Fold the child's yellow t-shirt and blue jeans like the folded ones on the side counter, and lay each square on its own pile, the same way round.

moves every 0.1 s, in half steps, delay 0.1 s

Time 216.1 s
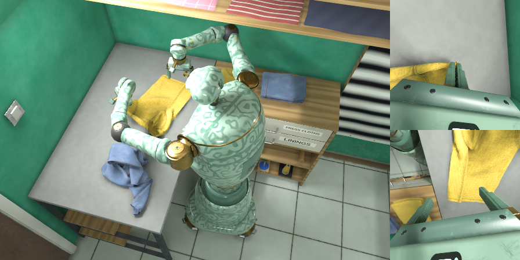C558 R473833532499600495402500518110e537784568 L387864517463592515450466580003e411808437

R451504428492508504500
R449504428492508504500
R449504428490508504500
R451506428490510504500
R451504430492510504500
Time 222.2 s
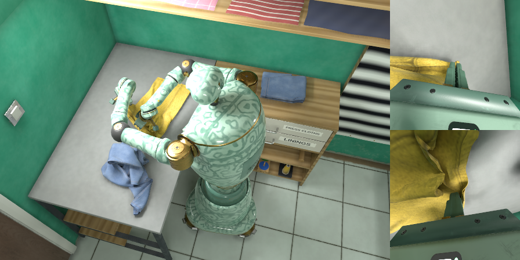C558 R416878489462591515448493415000e486803526 L388864517463592515450466580003e412808437

R489498473
R489500471
R489500471
R489498471
R489498471
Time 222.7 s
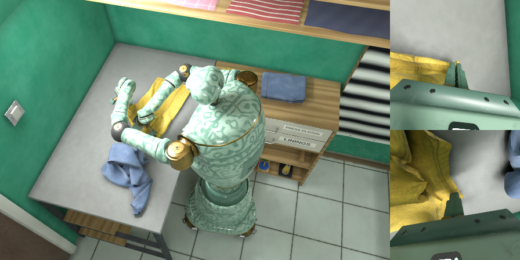C558 R413878481462591515448493415000e483804519 L388864517463592515450466580003e412808437

R489500471
R489500471
R491496472
R497478476
R503458482
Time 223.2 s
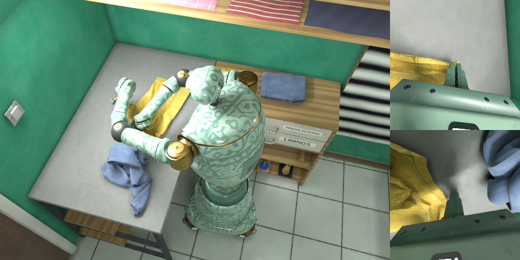C558 R410877474462591515448493415000e481804512 L388864517463592515450466580003e412808437

R505450484
R507450488498502500510
R516460497494512496508
R526468509488522493503
R529474513486528495500e509494530
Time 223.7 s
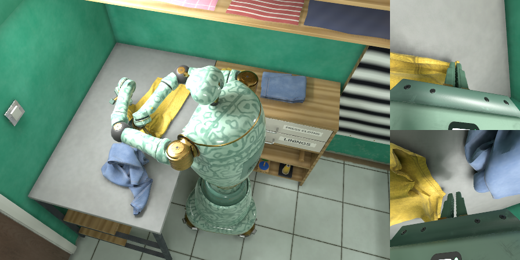C558 R412865471464592515443491418008e481796514 L388864517463592515450466580003e412808437

R529474515486530495507
R529476513484530493500
R529474513484530493507
R529474513486530493500
R529474513486528493506
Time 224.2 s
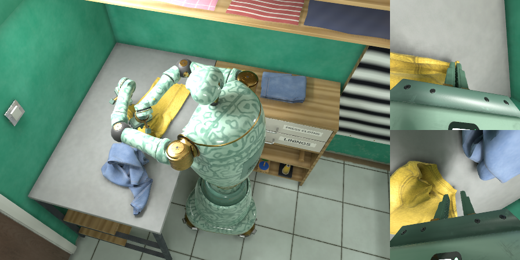C558 R420858475472596510422484439027e484794523 L388864517463592515450466580003e411808437

R531474513484528493500
R531474513484528493507
R530474511486528493500
R528474511486530493507
R527474513486530493500
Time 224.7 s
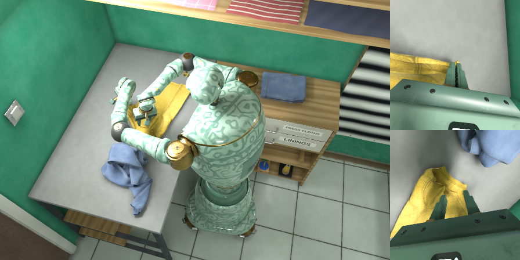C558 R428851479480598503408482465047e488793531 L388864517463592515450466580003e411808437

R530474511486528493506
R530474511486528493500
R530474511484528493507
R527474513484528495500e521512529
R526476511486526495500
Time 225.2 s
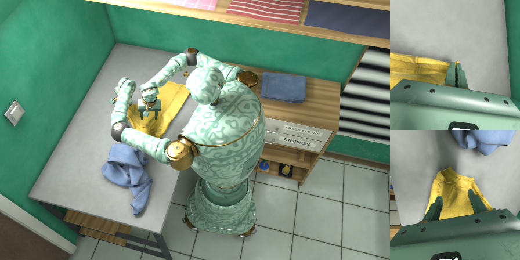C558 R436844482485599494401485494060e493793539 L388864517463592515450466580003e412808437

R518484507492518496500
hold
hold
hold
R502514500508488502490
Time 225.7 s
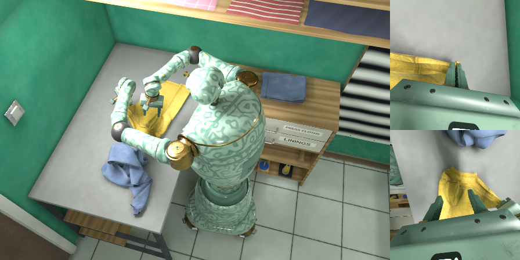C558 R439842483486599491401487505060e495794541 L388864517463592515450466580003e412808437

R504530502516478507480
R504536502520474507500
R504534502520474507490
R506532500520474507500
R504532500520474507490
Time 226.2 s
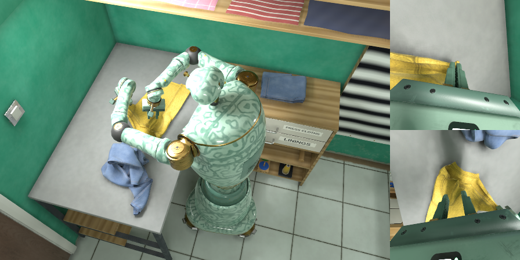C558 R439850484482598502403483483030e494793539 L388864517463592515450466580003e412808437

R504534502520474507500
R504534502520474507490
R504532502518476507500
R504532500518474507490
R504532500520474507500
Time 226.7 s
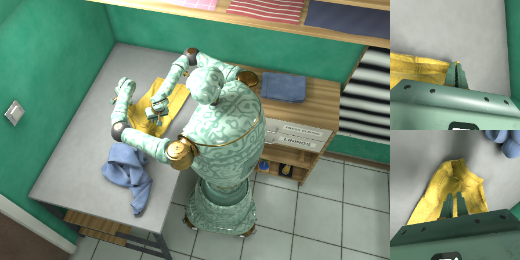C558 R440859485474595514412482457000e492793537 L388864517463592515450466580003e412808437

R502532500518476507500
R500532502512486505500e494516494
R500534502
R498534502
R498534502
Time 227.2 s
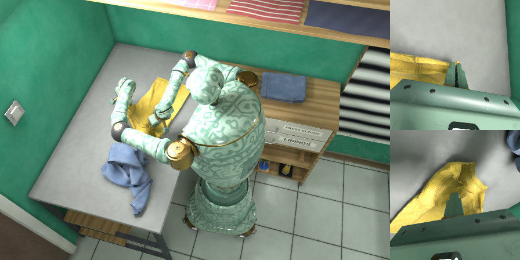C558 R440870485468593520419485443000e490797535 L388864517463592515450466580003e411808437

R498532502
R496530504
R489520512
R483508517
R479500519
